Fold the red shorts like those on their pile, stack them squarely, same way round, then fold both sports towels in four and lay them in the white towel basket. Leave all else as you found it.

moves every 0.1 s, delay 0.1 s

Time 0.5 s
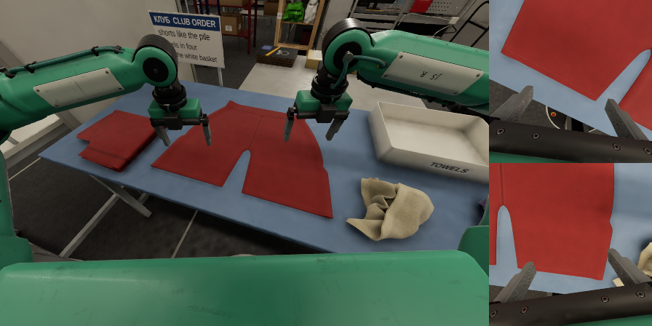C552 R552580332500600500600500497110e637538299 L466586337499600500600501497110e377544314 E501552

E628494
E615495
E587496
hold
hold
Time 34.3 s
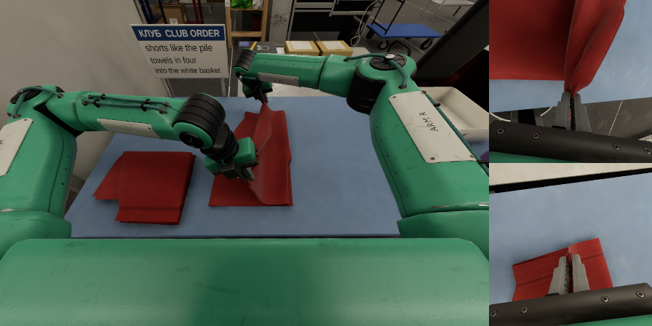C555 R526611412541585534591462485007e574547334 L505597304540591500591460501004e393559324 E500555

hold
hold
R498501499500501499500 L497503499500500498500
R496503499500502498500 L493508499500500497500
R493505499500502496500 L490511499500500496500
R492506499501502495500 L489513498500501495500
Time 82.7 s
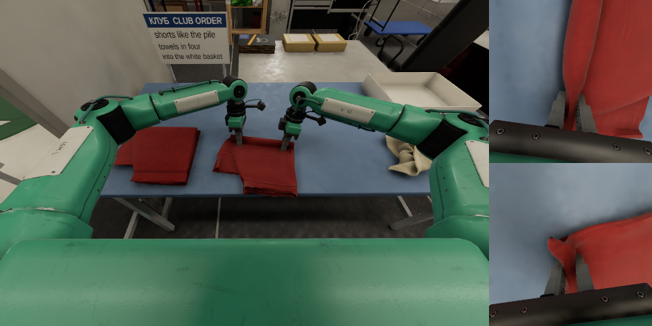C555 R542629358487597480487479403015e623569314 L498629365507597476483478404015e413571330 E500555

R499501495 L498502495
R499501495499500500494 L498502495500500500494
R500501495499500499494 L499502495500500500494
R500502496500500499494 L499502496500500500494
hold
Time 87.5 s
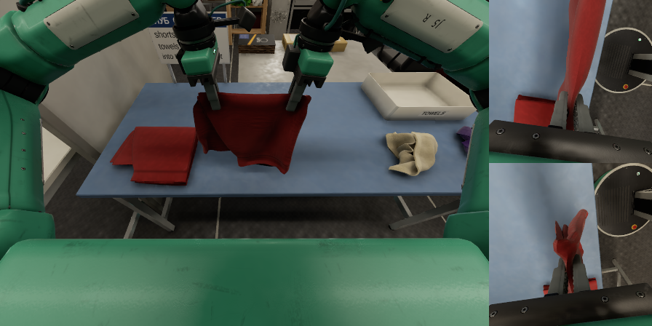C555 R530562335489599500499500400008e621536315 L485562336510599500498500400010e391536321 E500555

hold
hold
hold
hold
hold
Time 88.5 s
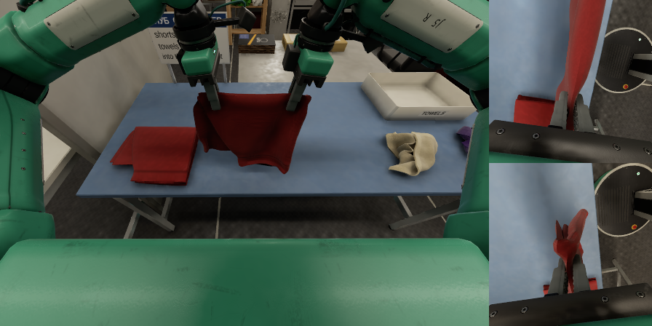C555 R530562335489599500499500400008e621536315 L485563336510599500498500400010e391536321 E500555

hold
E501500
E512497
E538491
E572482
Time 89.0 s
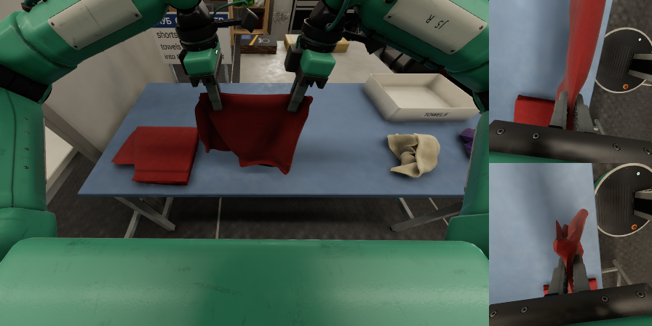C555 R532563335489599500496500400008e623536312 L487563336510599499496500400010e393536324 E501555

E601475
E618471
E615471
E594476
E560485
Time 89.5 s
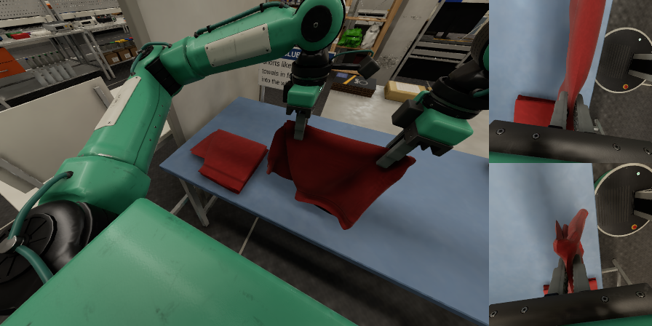C548 R580565304491599506447500415008e647538239 L541565327509599494447500415010e454539363 E531547

hold
hold
hold
hold
hold
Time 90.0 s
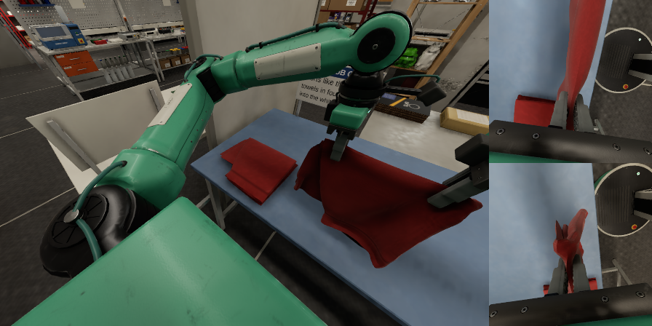C545 R590566290492599507435500424008e647539216 L556566319508599493435500424010e475540369 E540545

hold
hold
hold
hold
hold
hold
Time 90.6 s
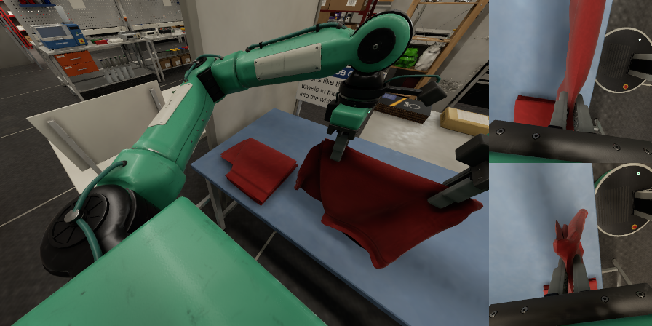C545 R590566290492599507435500424008e647539216 L556566319508599493435500424010e475540369 E540545

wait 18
B500499503
B502497515
R499499499 B504495532
L499499500 B507492549
B508490560
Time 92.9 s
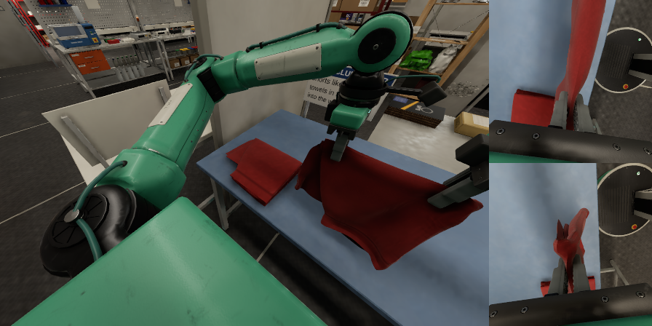C545 R590566290492599507435500424008e646539214 L556566319508599493435500424010e477540369 E540545

B509488567
B509488568
B508489564
B507492553
B505494539
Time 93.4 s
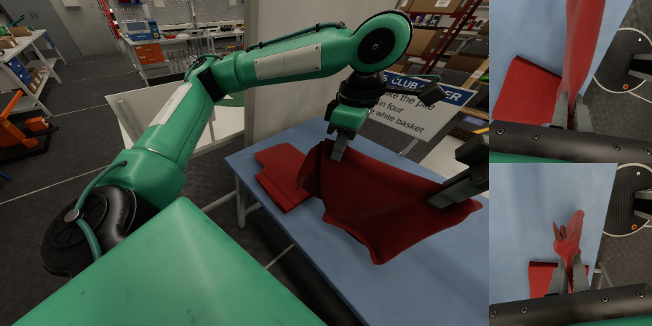C545 R590566290492599507435500424008e646539213 L556566319508599493435500424008e477540369 E540545

B503497521
hold
hold
hold
hold
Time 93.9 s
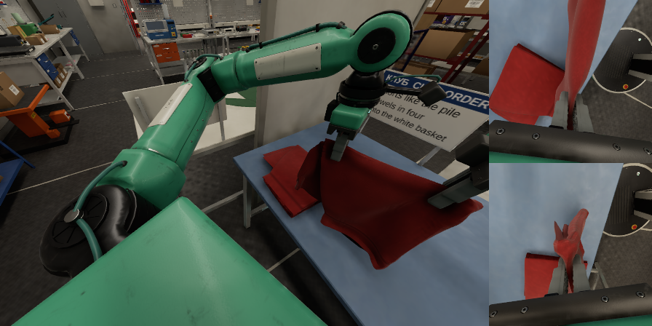C545 R590566290492599507435500424008e647539216 L556566319508599493434500424008e475540369 E540545

hold
hold
hold
E493502
E472509
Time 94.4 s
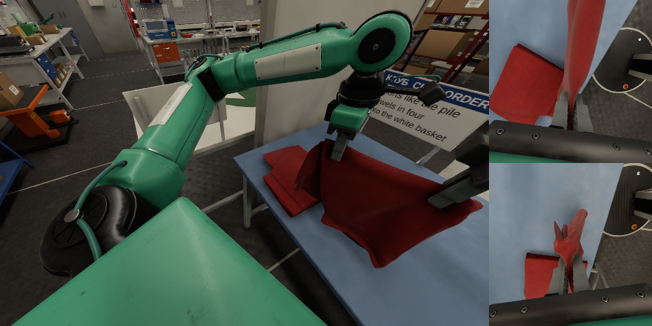C545 R590566290492599507435500424008e647539216 L556566319508599493435500424008e475540369 E540545

E443518
E422525
E420525
E441519
hold
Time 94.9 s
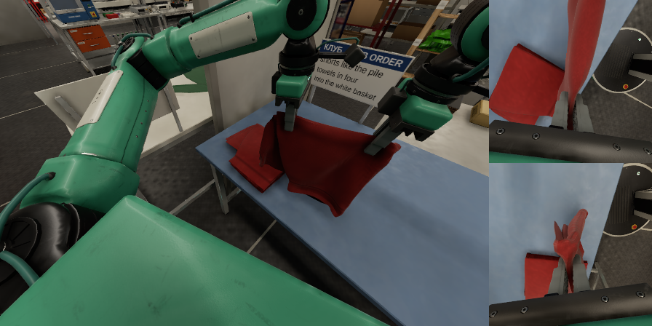C551 R567564315490599504460500408008e644537262 L526564333509599496460500408008e434538355 E522551

hold
hold
hold
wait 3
R495499500500501500500 L495499502500501500500
R490499502 L491499505
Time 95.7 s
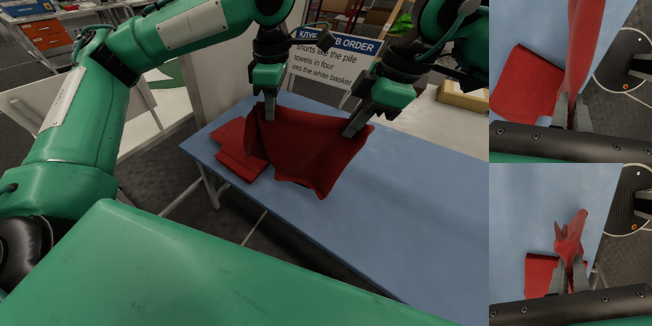C553 R561563321490599503468500405008e641537273 L518563335510599496467500405008e425537350 E518552

R486499504500502500500 L488499507500502500500
R485498505500503500500 L486499508500503500500
R483498505500503500500 L485499509500503500500
R481499506500503500500 L484499511501503500500e482497495
R478499507500504500500 L482499513501504500500e477490492
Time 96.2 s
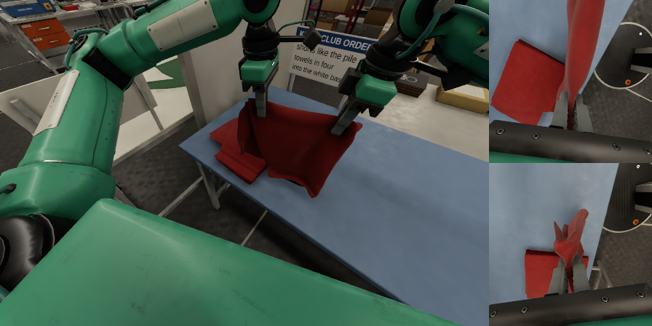C553 R554563323490599504464500407008e637535278 L513564339510599496463500407008e419539349 E518552

R476499508500504500500 L479498514500504500500
R473499509500505500500 L476498516500504500500
R471499511500505500500 L475499518500505500500
R469499511501505500500 L473499519501506500500
R468499511501506500500 L473499519501506500500
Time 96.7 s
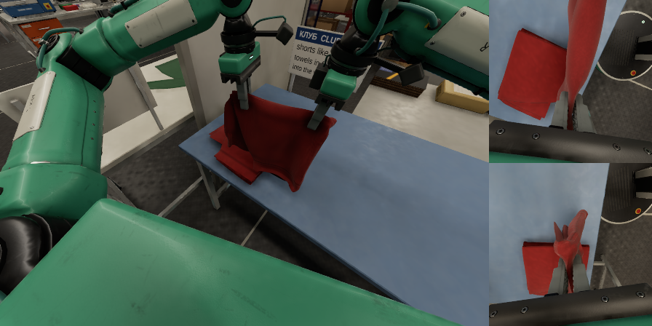C553 R541563328490599504456499410008e627533288 L502563347510599495456500410008e408538346 E518552

R468498511500506500500 L472498519500506500500
R468498511500506500500 L473498519500505501500e480501491
R469499511500506500500 L474499519500505501500e480493489
R471499510501505500500 L475499517501505500500e482493489
R474499509501505500500 L477498516501505500500e485498491
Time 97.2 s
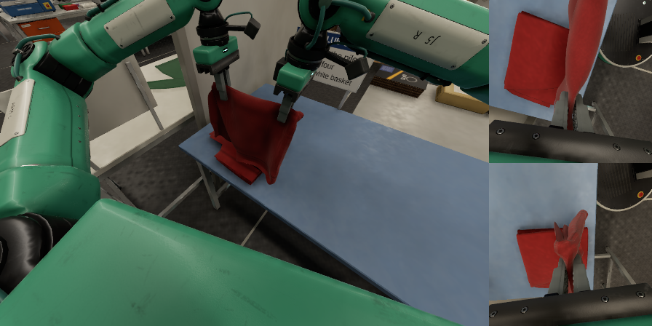C553 R525564335491599505447500415008e612529297 L488564358509599494447500415008e397540341 E518552

R476499508500505500500 L479498515501505500500
R479498507500504501500 L482498513500504500500
R481498506500503501500 L484499511500504500500
R484498505501503500500 L486499509500503501500
R486499504501503500500 L488498508500503501500
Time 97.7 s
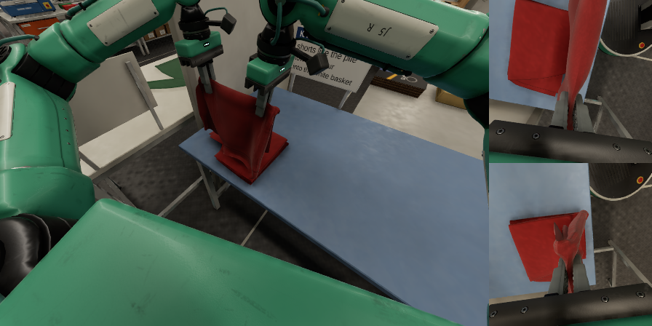C553 R512563340492599506440500420008e601527303 L477563366509599494440500420008e390540337 E518552

R488499503500503500500 L489498507501503500500
R490499503500502500500 L491498506501502500500
R494499501 L495499503
hold
hold
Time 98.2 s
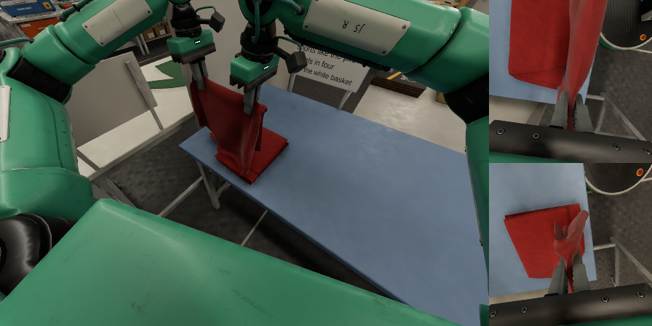C553 R506563342492599506438500422008e594526305 L471563370508599494437500422008e388541335 E518552

L501498498
hold
hold
R501498498
R502498498 L501498499
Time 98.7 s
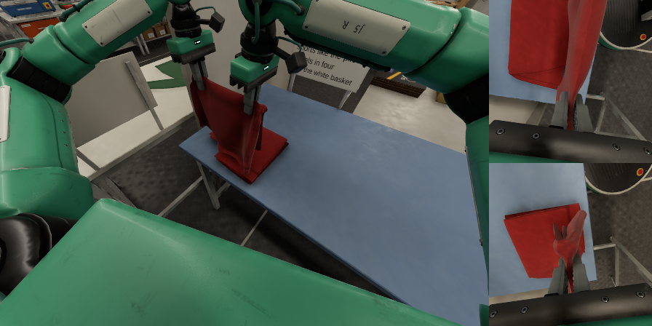C553 R506563342492599507438500422008e594526305 L471563370508599494437500422008e388541335 E518552

hold
hold
hold
hold
hold
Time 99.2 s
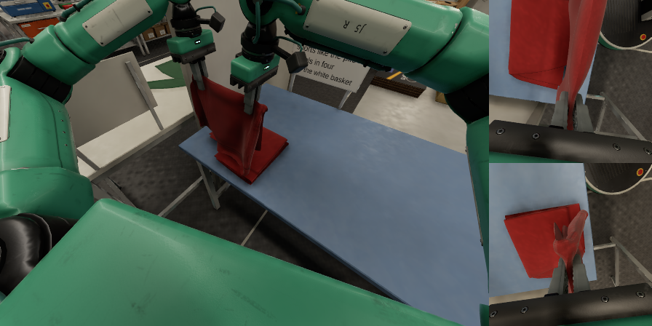C553 R506563342492599507438500422008e595526305 L471563370508599494437500422008e388541335 E518552

hold
hold
hold
hold
hold
